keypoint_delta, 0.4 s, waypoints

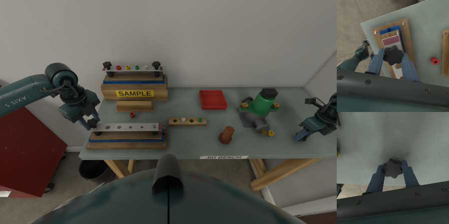R 577 528 322, 0 100 -2, 96 0 29, 36. L -295 435 327, -1 100 0, 49 1 87, 36. Base. Head 0 49. Camera 556, 0 75 66, 100 0 0

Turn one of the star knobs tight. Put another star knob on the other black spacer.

R500491500534501510465501489 L499500499483499471518500533 B500500500 E501500
